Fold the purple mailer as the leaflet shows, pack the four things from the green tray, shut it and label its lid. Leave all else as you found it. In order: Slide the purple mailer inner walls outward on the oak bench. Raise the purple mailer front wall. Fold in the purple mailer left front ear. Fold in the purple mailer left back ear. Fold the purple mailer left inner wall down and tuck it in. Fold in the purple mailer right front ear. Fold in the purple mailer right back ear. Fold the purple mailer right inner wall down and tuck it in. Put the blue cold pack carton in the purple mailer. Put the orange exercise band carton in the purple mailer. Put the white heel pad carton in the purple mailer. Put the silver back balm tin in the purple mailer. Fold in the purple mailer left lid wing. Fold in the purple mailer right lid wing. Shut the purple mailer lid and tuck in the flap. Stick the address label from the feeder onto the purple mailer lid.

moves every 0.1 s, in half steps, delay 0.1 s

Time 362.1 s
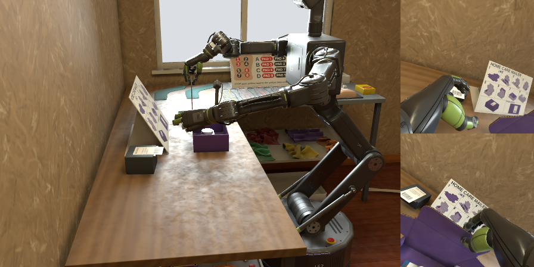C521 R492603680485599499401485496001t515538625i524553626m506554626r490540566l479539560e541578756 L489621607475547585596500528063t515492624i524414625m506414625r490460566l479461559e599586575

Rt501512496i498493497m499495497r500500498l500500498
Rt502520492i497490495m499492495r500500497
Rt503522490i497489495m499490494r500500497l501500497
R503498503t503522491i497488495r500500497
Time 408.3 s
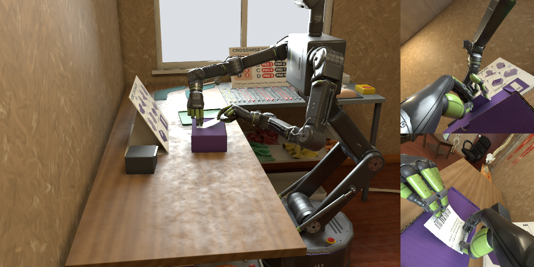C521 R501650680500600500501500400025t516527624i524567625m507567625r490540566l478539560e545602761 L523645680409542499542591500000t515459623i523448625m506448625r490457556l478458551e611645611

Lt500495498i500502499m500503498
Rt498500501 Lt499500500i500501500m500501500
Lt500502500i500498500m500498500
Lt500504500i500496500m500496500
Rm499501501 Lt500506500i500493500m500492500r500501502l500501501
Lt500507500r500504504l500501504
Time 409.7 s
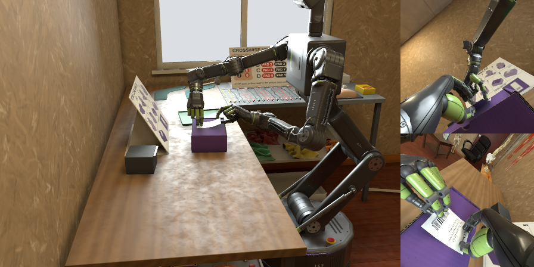C521 R501650680500600500501500400025t515527625i524567625m506567625r490540566l478539560e545602761 L523645680409542499542591500017t515471625i523440625m506439625r490459564l479461559e611645611

Rt497499500 Lr500501501
L501498502t500499500
Lt499498500
hold
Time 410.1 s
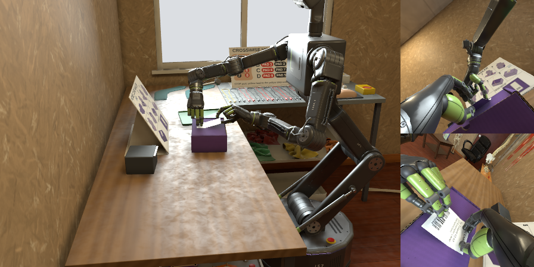C521 R501650680500600500501500400025t515527624i524567625m506567625r490540566l478539560e545602761 L523645680409542499542591500016t515470624i523440625m506439625r490460566l479461559e611645611

hold
hold
L506498500
L513498500t500500501
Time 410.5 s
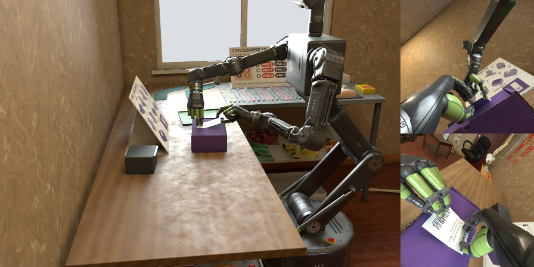C521 R501650680500600500501500400025t515527624i524567625m506567625r490540566l478539560e545602761 L523645680409542499542591500014t515468624i523440625m506439625r490460566l479461559e611645611

L519498500
L523496501t500498500
L531488498
L532482488
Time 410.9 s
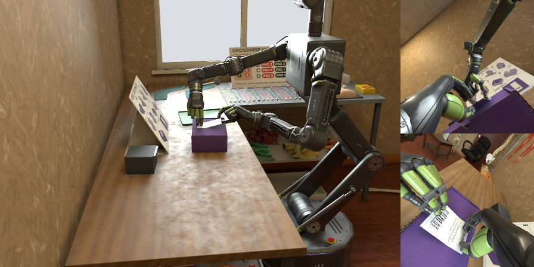C521 R501650680500600500501500400024t515527624i524567625m506567625r490540566l478539560e545602762 L525645680409542499542591500016t515470625i523440625m506439625r490460566l479461559e612645611

Rt495498500m500502500 L520474458t499497499e511478456
L503466425e509458432
L489462407t500500499e512444420
Rt496497500 L487466401e518436420
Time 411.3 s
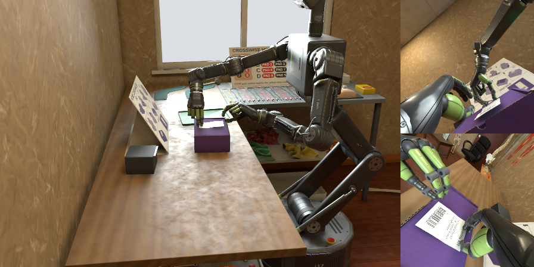C521 R501650680500600500501500400024t515528624i524567625m506568625r490540566l478539560e545602762 L529640671409542499542591500013t515467625i523440625m506439625r490460566l479461559e615640602

R499514504 L484470400t500501500e519430424
Rt495497500 L484474398e521426430
R501512504t497498500 L482476399e523422436
Rt500504499i500498499m500497499r500500499l501500499 L482476399
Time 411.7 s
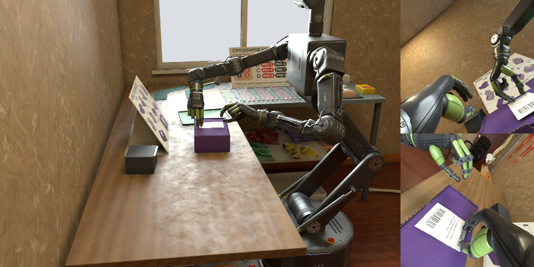C521 R501650679500600499501500400024t515528624i523566625m506568625r490540566l478539560e545602762 L526634649409542499542591500014t515468624i523440625m506439625r490460566l479461559e620625585

R499512504t501511498i500495499m500494498r500500497l501500497 L482476399
Rt501517496i499492498m499492497 L484478406
Rt501517496r500500497l501500497 L490484442
Rt500508498i500498500m500498500r500500497
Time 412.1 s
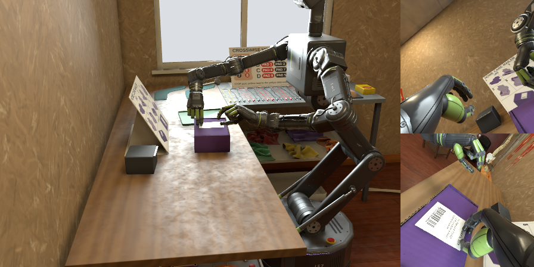C521 R501650680500600500501500400012t516535622i523562624m506562623r490540564l479539558e545602762 L522629628409542499542591500014t515468624i523440625m506439625r490460566l479461559e625608574

R502510506t499485504i501508503m501507503r500500502l500500502 L501498502
Ri501511503r500501503l500500502
R502512508i501512503r500501503 L501498504
Rt499488503i501512503m500504502r500500502l500500502
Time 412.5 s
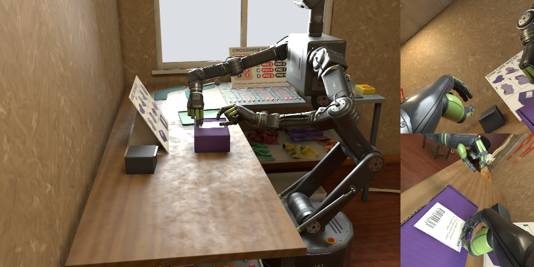C521 R501650679500600499501499400011t516536622i523561624m506564624r490540564l479539558e545602762 L521628625409542499542591500014t515468624i523440625m506439625r490460566l479461559e626607574

R511514501t498488502i502510502m500504501
R530512494t498487502i502510502m500504501
R547512495t499488502i502508502
R557512500i501506501m500501500
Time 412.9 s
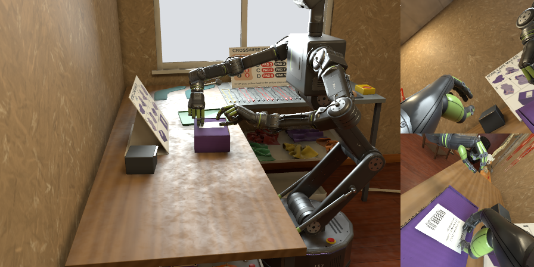C521 R503650678499600499501499400026t513527624i524568626m506568625r490540566l479539560e546603763 L521628625409542499542591500014t515468624i523440625m506439625r490460566l479461559e626607574

R560510504t503496501m500499500
R560510504t504499501i500501500m500498500
R555510507t502504500i501499500
R543506515t501506499i501498500
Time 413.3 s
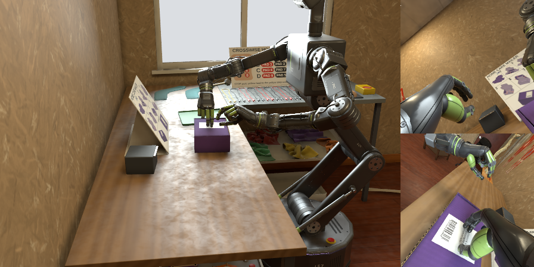C521 R514650678500600499501499400035t514520625i524572626m506568625r490540566l479539560e547605769 L521628625409542499542591500014t515468624i523440625m506439625r490460566l479461559e626607574

R523508520t503506499i500496499
R492506520t503504499i499496499
R467506515t503502500i499496499
R453506511
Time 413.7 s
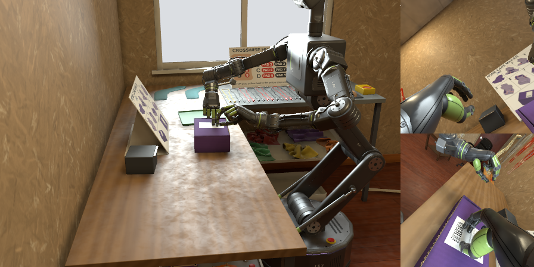C521 R518651681500600499501499400026t515527624i524569626m506567625r490540566l479539560e548605773 L521628625409542499542591500014t515468624i523440625m506439625r490460566l479461559e626607574

R449508506i499498500
R447508505
R445508505t496498500
R445508505
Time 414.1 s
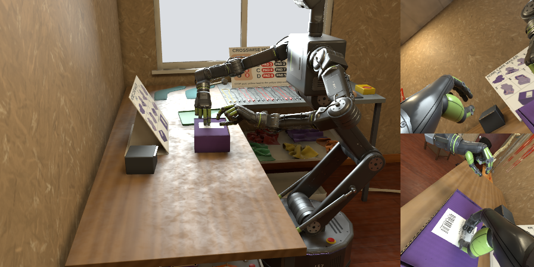C521 R508650681500600499501499400021t519530624i523566625m506566625r490540566l479539560e547604768 L522628625409542499542591500014t515468624i523440625m506439625r490460566l479461559e626607574

R458508505t495497501
R478510505
Rt495497501i501501501 L501498502
Rt494496501m500501501
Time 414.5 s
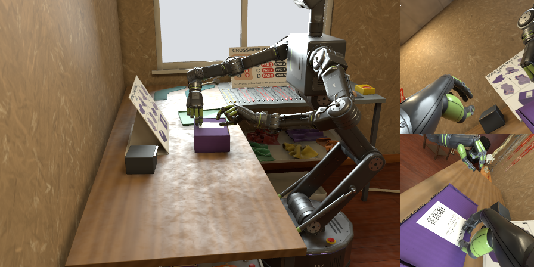C521 R500650681501600499501499400022t518529624i523566625m506566625r490540566l479539560e546603762 L522628625409542499542591500014t515468624i523440625m506439625r490460566l479461559e626607574

R497510505t493495500i501502500
R500490513500502500500m500501500
R503454528500504500500t494495500
R512430549496510501500t500499500
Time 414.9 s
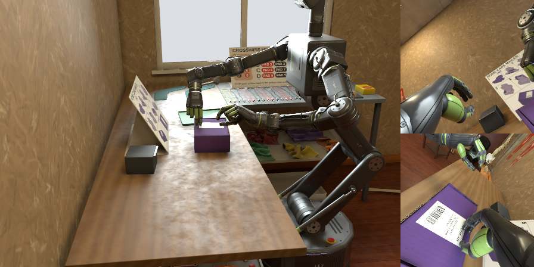C521 R500650682500600500500500400026t513526624i524567625m506567626r490540566l479539560e546602763 L521628625409542499542591500014t515468624i523440625m506439625r490460566l479461559e626607574

R526436572492518502500t503502500
R534454592490524503500i499499500m500499500e532494618
R535462600489526504500e544492620
R533464601488526502500t501501500
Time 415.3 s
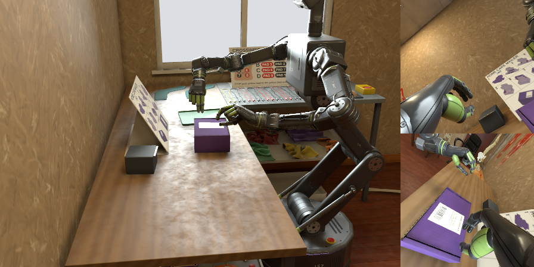C521 R503637696498600496488495401026t514526624i524567625m506567625r490540566l479539560e549600782 L521628625409542499542591500014t515468624i523440625m506439625r490460566l479461559e626606574

R533466601490526501500
R535466602490526501500
R535466602488526502500
R535466602488526502500
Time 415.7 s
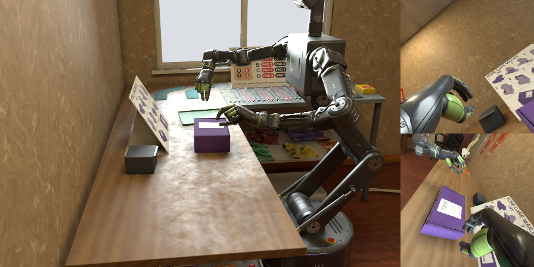C521 R510630718494599488469487406025t515527624i523567625m506567625r490540566l479539560e563598806 L521628625409542499542591500014t515468624i523440625m506439625r490460566l479461559e626606574

R535466600490526501500
R527474577494520502500
R514488537
R502496508499502498500
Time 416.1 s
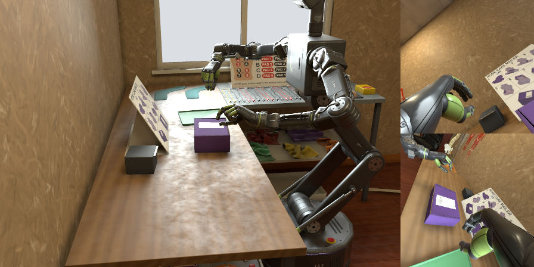C521 R516624738490598482453480414025t515527624i523567625m506567625r490540566l479539560e581592823 L522628625409542499542591500014t515468624i523440625m506439625r490460566l479461559e626607574

R497500499499500498500
hold
hold
hold
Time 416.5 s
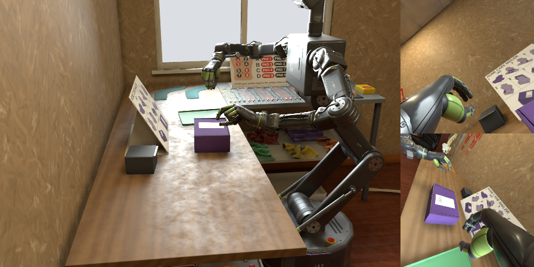C521 R516623738490598482452479415025t515527624i523567625m506567625r490540566l479539560e582592824 L521628625409542499542591500014t515468624i523440625m506439625r490460566l479461559e626607574

R507510451504488499500
R510524402508478498500e430526447
R511530379510472499500e415528427
R511528381510472499500e419524419
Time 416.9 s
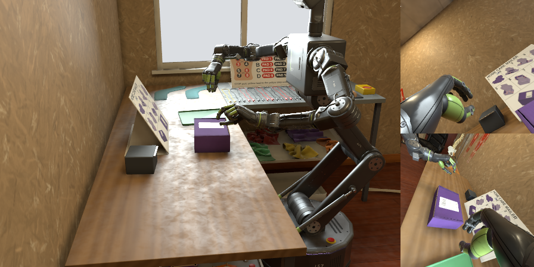C521 R518626729492598484459482411025t515527624i523566625m506566625r490540566l479539560e574595818 L522628626409542499542591500014t515468624i523440625m506439625r490460566l479461559e626607574

R513528384510472497500
R513528386510472497500
R515528384508472499500
R513532386508474499500
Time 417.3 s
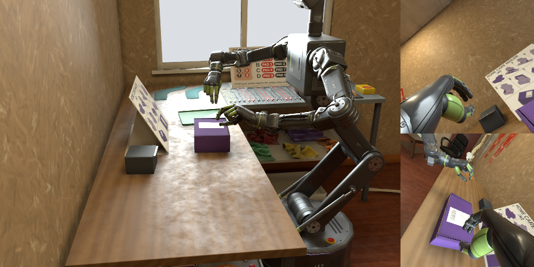C521 R520633704498600490478490403025t515527624i523566625m506566625r490540566l479539560e558600799 L521628625409542499542591500014t515468624i523440625m506439625r490460566l479461559e626607574

R510550402510474499500
R506566422510476499500
R503564453508482499500
R503550478504490501500
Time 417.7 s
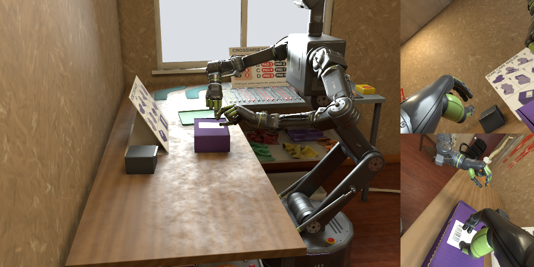C521 R522644682500600498498498400025t515527624i523566625m506566625r490540566l479539560e549604777 L521628625409542499542591500014t515468624i523440625m506439625r490460566l479461559e626607574

R503538495
R503526501
R501520504m500501500
R501520504502500499500
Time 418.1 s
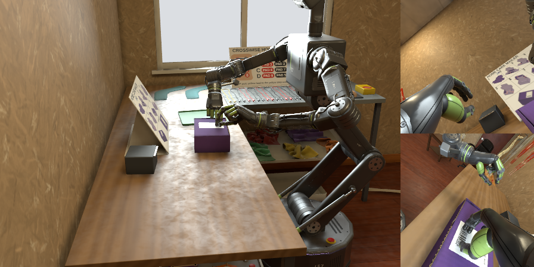C521 R523651679500600499502499400025t515527624i523566625m506566625r490540566l479539560e549607772 L522628625409542499542591500014t515468624i523440625m506439625r490460566l479461559e626607574

hold
Ri501501500
R500516506m500502501
R498502507e499494504
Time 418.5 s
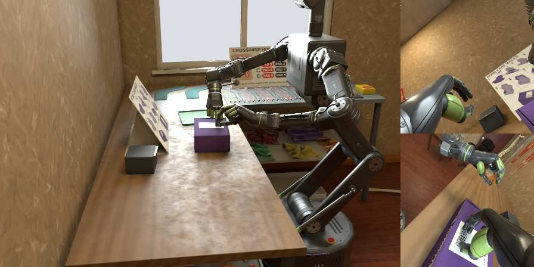C521 R523651679499600500502500400025t515526624i523566625m506566625r490540566l479539560e549607772 L522628625409542499542591500014t515468624i523440625m506439625r490460566l479461559e626607574

R494486506
R470480504
R453484503
R463500502m500499500
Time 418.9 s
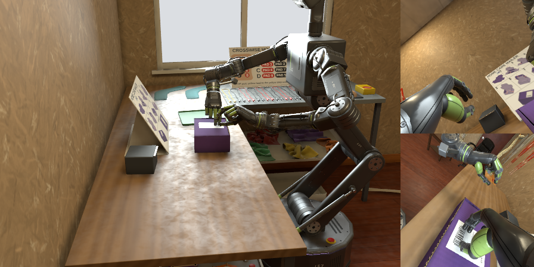C521 R519649679500600501502501400025t515527624i524567625m506568626r490540566l479539560e548605771 L521629625409542499542591500014t515468624i523440625m506439625r490460566l479461559e626606574

R480512502
R490518501
R496518501
R501518504
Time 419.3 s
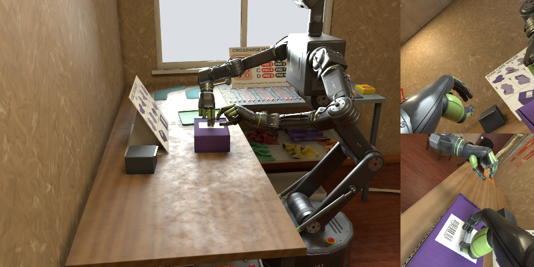C521 R513650679500600500502500400025t516527624i524567625m506566625r490540566l479539560e547605768 L521628625409542499542591500014t515468624i523440625m506439625r490460566l479461559e626606574

hold
Rm500502500
hold
R502512508t498494500i499507500m500509500
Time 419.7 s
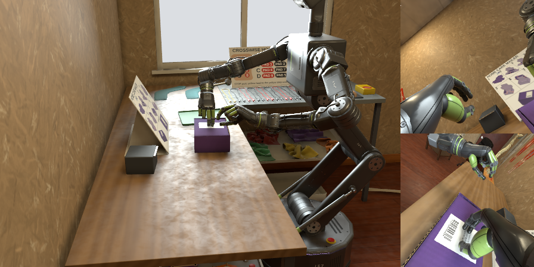C521 R513650679499600500502500400025t516526624i524567625m506566625r490540566l479539560e547605768 L522628625409542499542591500014t515468624i523440625m506439625r490460566l479461559e626606574

R502478518498502501500t498479500i500521500m500523500
R502440533496506499500t498472499i500527499m500528499
R507426559494514500500t500482500i500517500m500516500
R513440584492520502500t501496500i500503500m500502500e520478594
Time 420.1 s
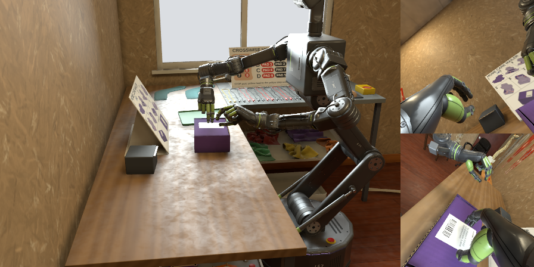C521 R513643683500600498499498400071t514505624i524590625m506591624r490540566l479539560e547604772 L521629625409542499542591500014t515468624i523440625m506439625r490460566l479461559e626606574

R516454600490524503500i500496501m500496501
R516460606488526502500t501503500
R514464607488528502500t500502500m500498500
R512464608490528501500
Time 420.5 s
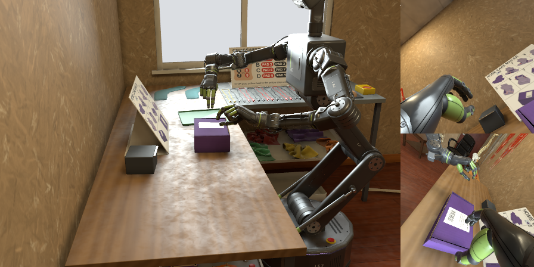C521 R516634704497600491481491402069t515505624i524588626m506589625r490540566l479539560e555600794 L521628625409542499542591500014t515468624i523440625m506439625r490460566l479461559e626607574

R514464607490526501500
R514464607489526504500
R514464607489528504500
R514466601490526501500e583460568
